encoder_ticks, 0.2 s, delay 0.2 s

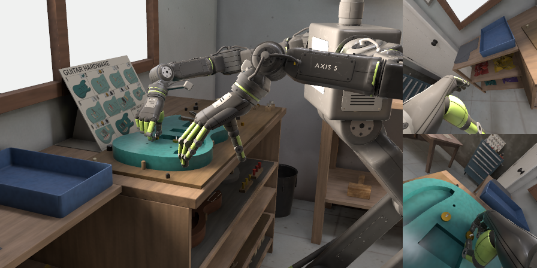R joints 74 30 -80 68 100 -57 -41, 578 -99 52, -1 0 -100, 33 94 -1, 7, tips 17 31 106, 18 62 108, 6 44 67, -10 41 59, -21 39 54. L joints 68 93 -62 120 72 -64 38, 418 421 185, 0 0 -100, -99 -11 0, 96, tips 15 12 123, 21 -106 124, 4 -106 125, -13 -107 122, -28 -104 102. Torso joints 371. Base. Camera 468 1281 496, -3 -96 -29, -100 3 1
2885,2395,1139,2827,3183,1402,1579,7,17,31,106,18,62,108,6,44,67,-10,41,59,-21,39,54,2822,3111,1337,3413,2868,1321,2479,96,15,12,123,21,-106,124,4,-106,125,-13,-107,122,-28,-104,102,371,0,0,2048

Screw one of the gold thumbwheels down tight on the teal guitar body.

2914,2451,1049,3024,2815,1504,2273,0,18,38,103,19,53,104,6,45,63,-10,42,56,-21,40,52,2821,3110,1336,3411,2867,1323,2479,96,15,12,123,21,-106,124,4,-106,125,-13,-107,122,-28,-104,102,371,0,0,2048
